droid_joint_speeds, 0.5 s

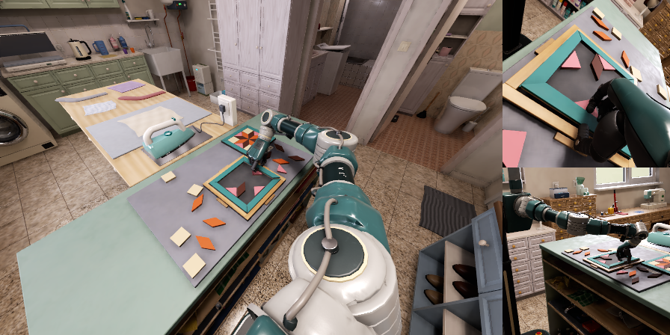R joints 60 71 -67 54 119 -95 -113, 445 -501 32, -2 0 -100, -5 100 0, 10, tips 18 29 107, 18 63 108, 6 45 63, -10 43 56, -22 41 51. Torso joints 728. Base. Head -48 44. Camera 108 -68 573, 48 -53 -70, -75 -66 0

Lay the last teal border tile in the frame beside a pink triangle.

[-0.01, -0.01, 0.00, -0.02, 0.00, 0.00, -0.02, 1.00, 0.000, 0.000, 0.000, 0.000, 0.000, 0.000, 0.000, 0.000, 0.000, 0.000, 0.000, 0.000, 0.000, 0.000, 0.000, 0.000, 0.000, 0.000, 0.000, 0.00, 0.00]
